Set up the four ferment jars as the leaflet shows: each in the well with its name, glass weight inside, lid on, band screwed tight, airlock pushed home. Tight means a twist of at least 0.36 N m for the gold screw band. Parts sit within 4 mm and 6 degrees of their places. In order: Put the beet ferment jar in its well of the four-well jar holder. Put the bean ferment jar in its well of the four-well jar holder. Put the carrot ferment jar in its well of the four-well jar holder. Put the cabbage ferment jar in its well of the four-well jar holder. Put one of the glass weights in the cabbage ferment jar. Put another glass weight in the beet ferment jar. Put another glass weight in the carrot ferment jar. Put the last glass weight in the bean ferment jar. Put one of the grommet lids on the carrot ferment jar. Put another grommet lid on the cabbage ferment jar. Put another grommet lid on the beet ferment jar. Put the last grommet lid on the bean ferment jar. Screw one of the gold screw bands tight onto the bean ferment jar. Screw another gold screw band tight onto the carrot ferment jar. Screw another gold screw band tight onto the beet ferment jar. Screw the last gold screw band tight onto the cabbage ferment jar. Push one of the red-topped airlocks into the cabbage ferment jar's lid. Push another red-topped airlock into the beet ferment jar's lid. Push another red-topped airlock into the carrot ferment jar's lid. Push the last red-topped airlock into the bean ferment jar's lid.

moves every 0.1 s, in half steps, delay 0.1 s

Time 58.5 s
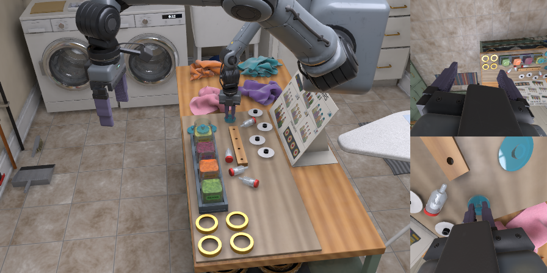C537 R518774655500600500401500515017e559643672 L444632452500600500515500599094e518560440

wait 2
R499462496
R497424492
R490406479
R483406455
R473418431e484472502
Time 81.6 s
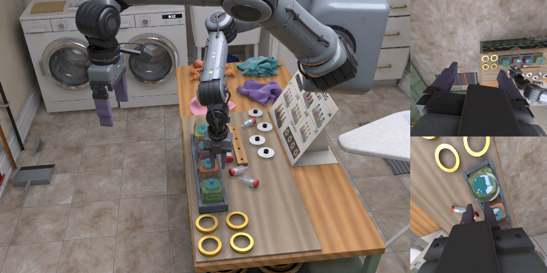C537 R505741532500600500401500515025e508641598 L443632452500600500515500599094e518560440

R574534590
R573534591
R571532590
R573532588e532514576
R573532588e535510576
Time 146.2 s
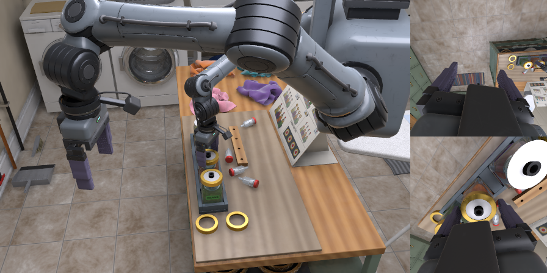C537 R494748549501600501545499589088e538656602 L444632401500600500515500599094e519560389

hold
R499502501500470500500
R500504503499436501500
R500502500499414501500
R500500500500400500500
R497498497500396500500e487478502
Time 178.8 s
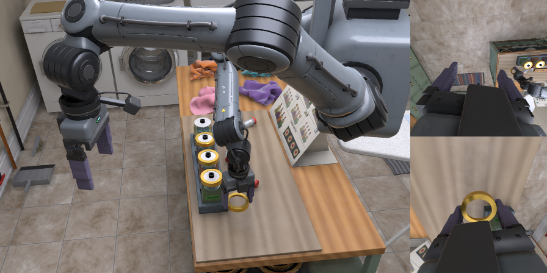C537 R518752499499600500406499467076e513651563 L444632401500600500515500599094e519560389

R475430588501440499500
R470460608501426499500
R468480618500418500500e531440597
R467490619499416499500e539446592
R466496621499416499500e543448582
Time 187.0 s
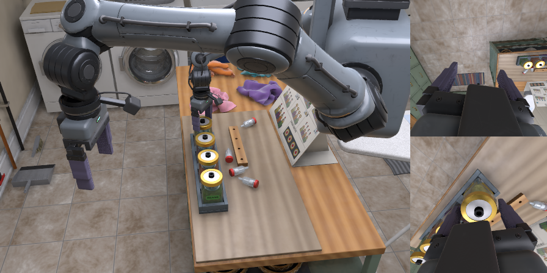C537 R488748605500600500541500591088e554649618 L444632401500600500515500599094e518561389

R500498500500404500500e493482504
R500500500500404500500
R500500500500404500500
R500500500500406500500
R500500500500404500500
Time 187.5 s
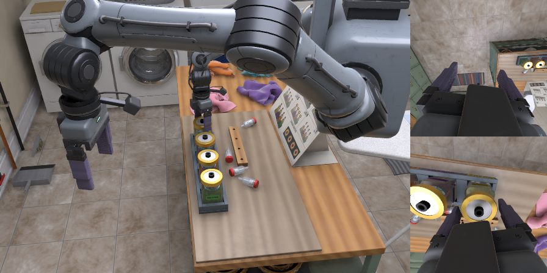C537 R488748605500600500451500587088e552646618 L444632401500600500515500599094e518561389

R500500500500404500500
R500500500500404500500e490482501
R500500500500404500500
R499498501500406500500
R500500500500412500500
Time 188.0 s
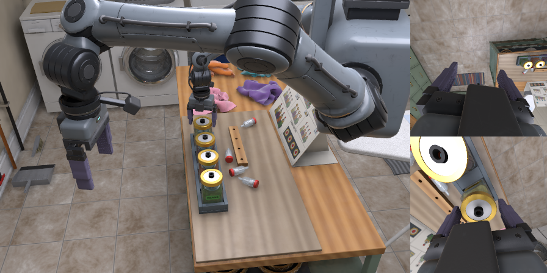C537 R488748605500600500401500513088e550642619 L444632401500600500515500599094e518561389

R500500500500446500500
R500500500500482500500
hold
R500500500
R500500500500500500460
R500500500500500500460
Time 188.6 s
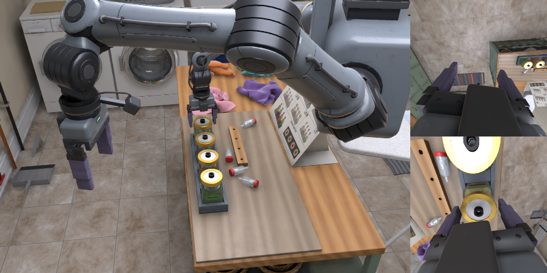C537 R488748605500600500402500479088e549640619 L444632401500600500515500599094e518561389

R500500500500500500460
hold
hold
R500500500500502500460
R500500500500502500490
R500500500500500500490
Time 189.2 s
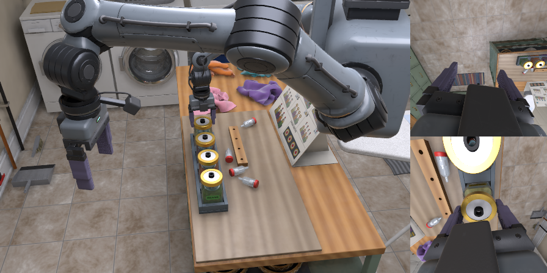C537 R488748605500600500402500480077e549640619 L444632401500600500515500599094e518561389

R500500500500500500490
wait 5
R500502500500522500500
R500502500500550500500
R500502500500572500500
R500502500500588500500
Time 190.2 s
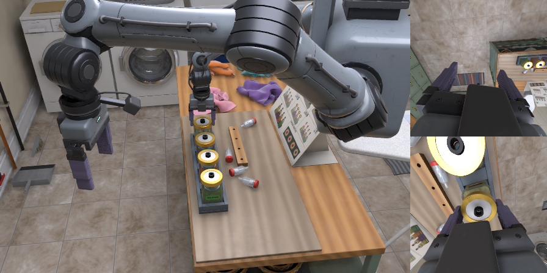C537 R488748605500600500401500514077e550642619 L444632401500600500515500599094e518561389

R500502500500594500500e501510499
R500502500500596500500
R500502500500596500500
R500502500500596500500
R500502500500596500500
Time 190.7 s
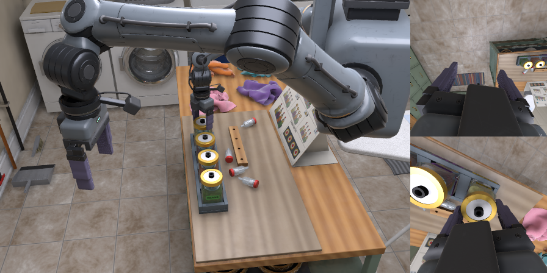C537 R488748605499600500443500582077e552645619 L444632401500600500515500599094e519561389

R500502500500594500500
R500502500500594500500
R500502500499590499500e499508496
R500502500499564499500
R500502500500536500500
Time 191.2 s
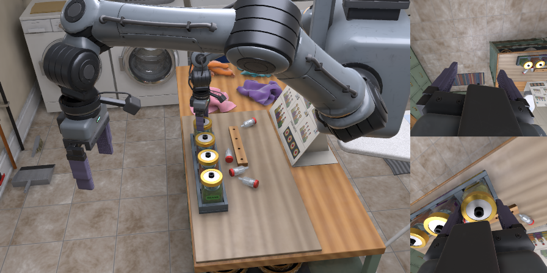C537 R488748605500600500526500597077e553648618 L444632401500600500515500599094e519561389

R501502499500526500500
R501502499499524499500
R501502499500522500500
R501502499500522500500
R501502499500522500500
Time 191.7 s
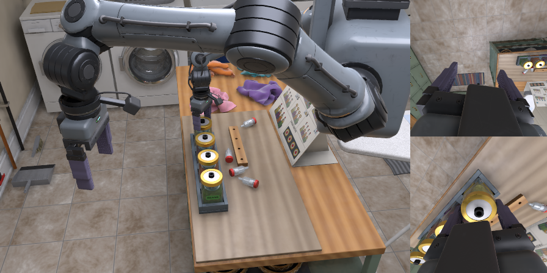C537 R488748605500600500549500587077e553649617 L444632401500600500515500599094e518561389

R501502499500522500500
R501502499500522500500
R501502499500522500500
R501502499500524500500
R501502499500526500500
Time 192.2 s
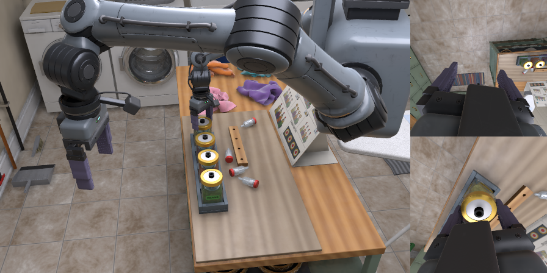C537 R488748605500600500565500576077e554650617 L444632401500600500515500599094e518561389

R500502500500528500500
R500502500500526500500
R501502501500518500500
R500502500500516500500
R500500500500498500500
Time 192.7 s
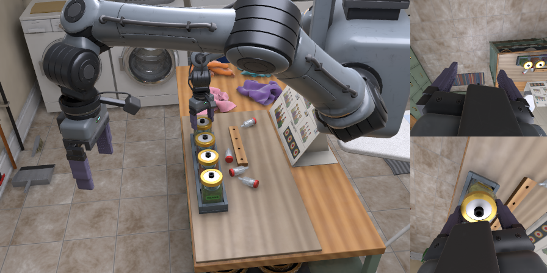C537 R488749605500600500576500564076e554651617 L444632401500600500515500599094e518561389

hold
hold
hold
hold
R500500500500500500515
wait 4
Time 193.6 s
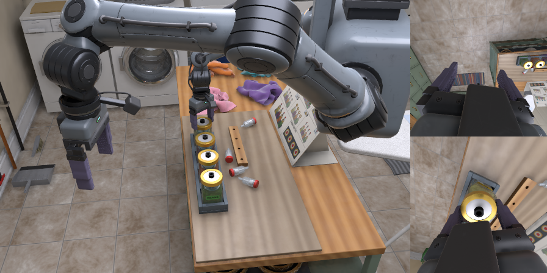C537 R488749605500600500576500565079e554651617 L444632401500600500515500599094e518561389

hold
hold
hold
R500484500
R501464499500498500500
R511438491500488503500
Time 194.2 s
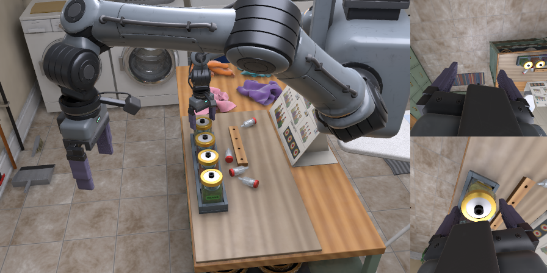C537 R488746605500600500576500565091e554651617 L444632401500600500515500599094e518561389

R527424479500474508500
R553460460504452516500
R577512439506430520500
R588546427507422521500
R581556434509428523500
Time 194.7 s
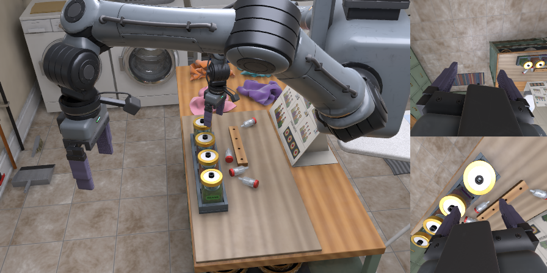C537 R501738594487599501540505591091e569643626 L444632401500600500515500599094e518561389

R566578447509442520500
R549596461509456514500
R528594477506474508500e506534489
R511580491503490506500e493532487
R501548499
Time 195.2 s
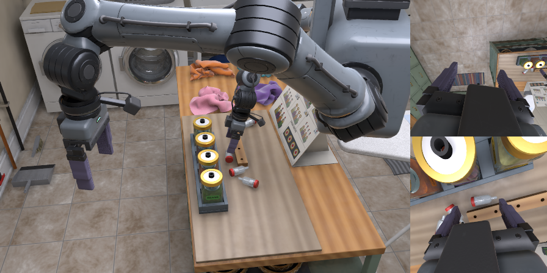C537 R515761583473596500499500600091e580648626 L444632401500600500515500599094e518561389

R503520500
hold
hold
hold
R499502501500498500460
R499502501500498500460
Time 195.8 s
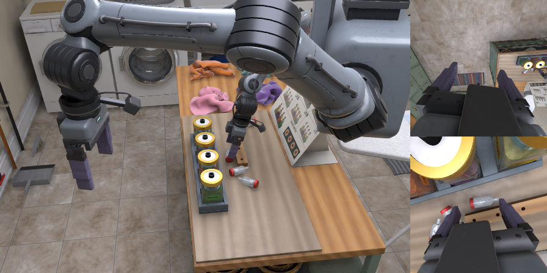C537 R515765583473596500498500600091e579651625 L444632401500600500515500599094e518561389

R500504500500500500460
R500504500
R500504500500500500460
R500504500500500500460
R501508499500500500460
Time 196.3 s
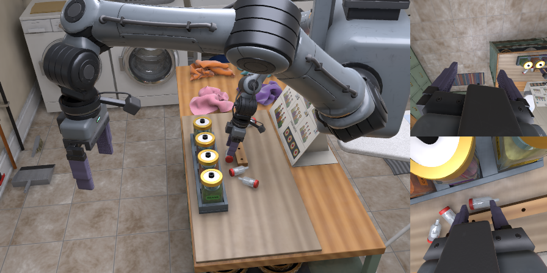C537 R515766583473596500498500600051e579651625 L444632401500600500515500599094e518561389

R501512499500500500460
R500516500500500500460
R500518500500500500470
R500514500
R499508501
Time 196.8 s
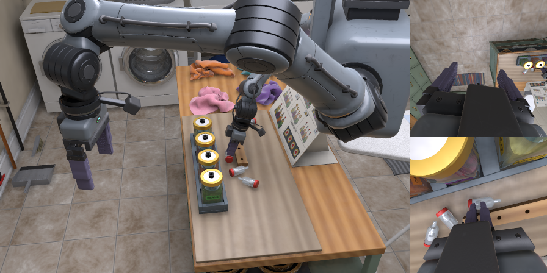C537 R515770583473596499498500600011e578653624 L444632401500600500515500599094e518561389

R493506501
R489504503
R486502503
R486502503
R486502503
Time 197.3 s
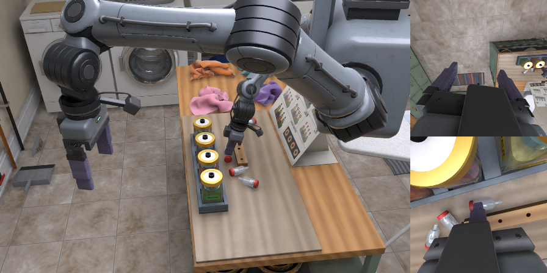C537 R513770583473596499498500600000e577654623 L444632401500600500515500599094e518561389

R489502503
R494504503
R494502503
R494504503
R497502503
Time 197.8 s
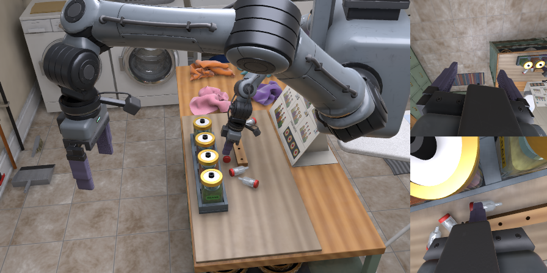C537 R511770583473596499498500600000e576655622 L444632401500600500515500599094e518561389

R500500503
R500494503
R497480503
R499472501
R500480500
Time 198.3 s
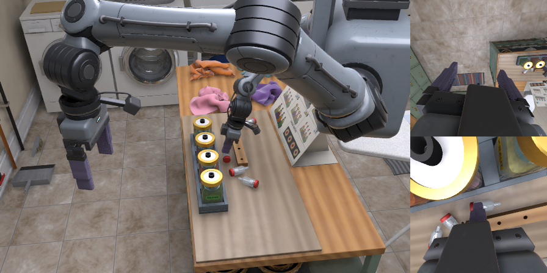C537 R510767583473596500498500600000e576654623 L444632401500600500515500599094e518561389

R500490500
hold
hold
hold
R503498500516472498538
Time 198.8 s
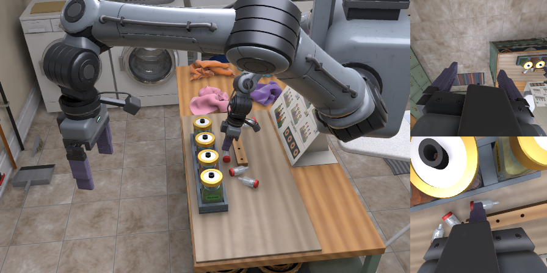C537 R510765583473596500498500600000e577652624 L444632401500600500515500599094e518561389

R506496503531444497500
R509496503540430494500
R509496503544422490500e473502493
R509496503545418485500e466502492
R507494507547418481500
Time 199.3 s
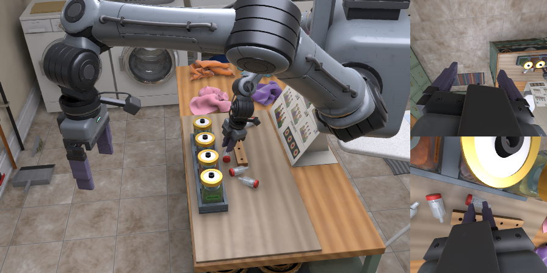C537 R512764584474595515442472577026e573653623 L444632401500600500515500599094e518561389

R510494504545420477500
R509494503544424476500
R507498504537436477500
R506502503528452480500
R503504503517474489500
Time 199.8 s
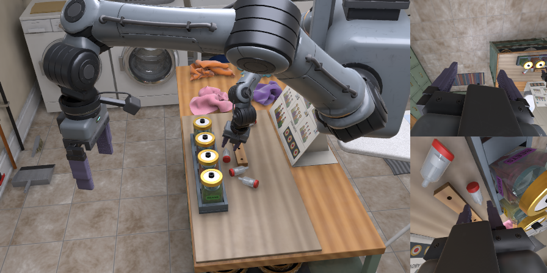C537 R515762585476591535405471508038e564655619 L444632401500600500515500599094e518561390

R500506500506492497500
hold
hold
hold
R497514500
R494526500
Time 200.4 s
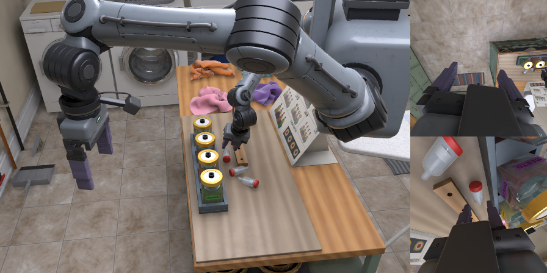C537 R515763585476590537403474499038e562656618 L444632401500600500515500599094e518561389

R493528499
R494526500e486506489
R494526500
R492524500
R494520500
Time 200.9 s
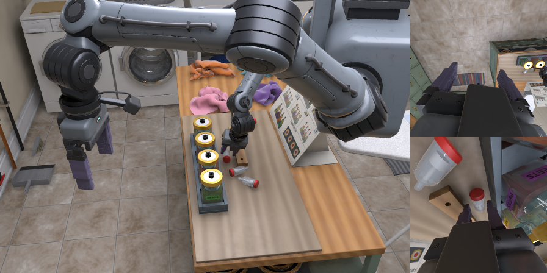C537 R513771585476590537403474499038e559658615 L444632401500600500515500599094e518561389

R496514499
R499508499
hold
hold
R500500500500500500462
hold
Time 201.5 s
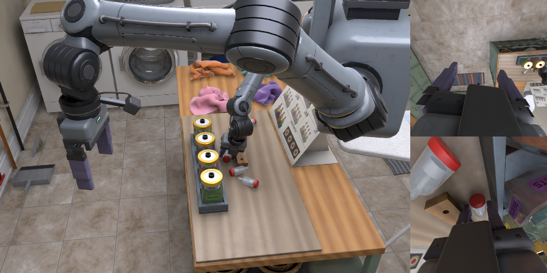C537 R512774585476590537403474499038e558660614 L444632401500600500515500599094e518561389

hold
hold
R501500501
hold
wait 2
R500460500
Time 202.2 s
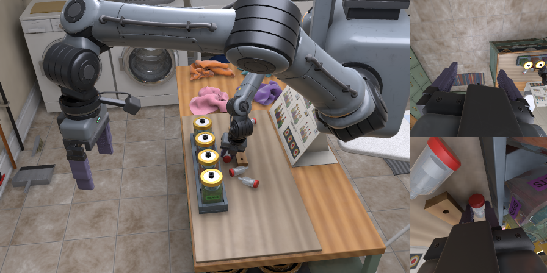C537 R512774585476590537403474499028e558660614 L444632401500600500515500599094e518561389

R500420500
R496398504496500501500
R490390507486502503500
R479394519465506507500
R466404529442510513500
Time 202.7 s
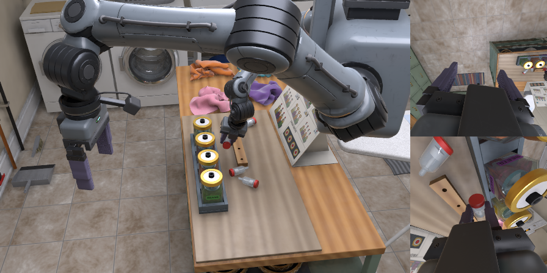C537 R511753586474591532404473501028e564651621 L444632401500600500515500599094e518561389

R458420531427510518500
R451436530418510520500
R449448532415510518500
R451454536417508513500
R454456539417508511500
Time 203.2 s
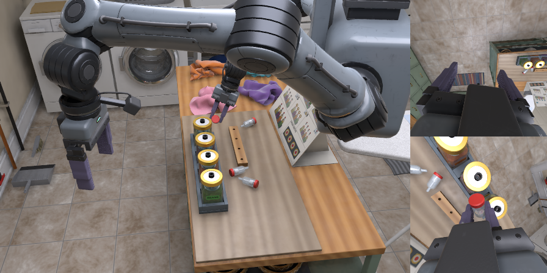C537 R500733594462589473409471531028e586630631 L444632401500600500515500599094e518561389

R456456539418508509500
R459466539422506508500
R466492531436502505500
R478514520456500502500
R490522507479500502500
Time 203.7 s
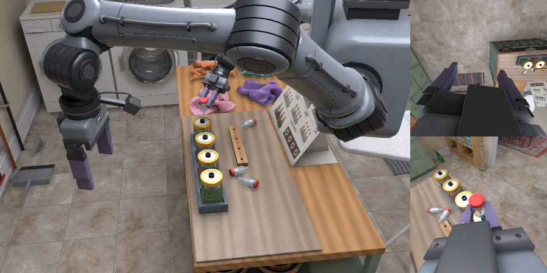C537 R489725604455547424413496549028e578640629 L444632401500600500515500599094e518561389

R497518503
R501510501
R500504500
hold
hold
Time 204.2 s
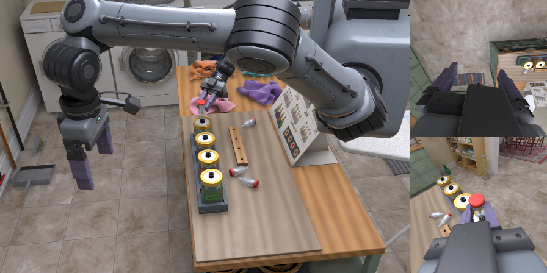C537 R488728605455539420413500549028e574646626 L444632401500600500515500599094e518561389

hold
R500502500
R500506503
R501510501
R500510500
R500512500
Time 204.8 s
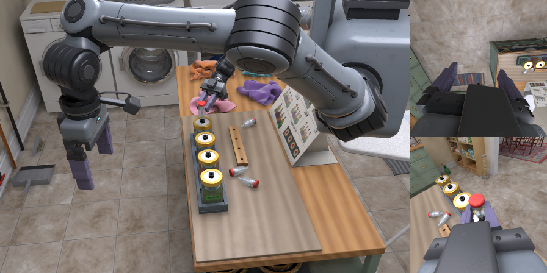C537 R488730605455540420413500549028e573646625 L444632401500600500515500599094e518561389

R500512500
R501512499
R500510500
R499510501
R499512501
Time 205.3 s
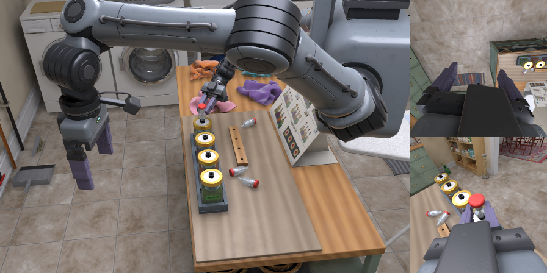C537 R488733605455539420413500549028e572649624 L444632401500600500515500599094e518561389

R500512500501500499500
R500510500
R499510501
hold
R500508500
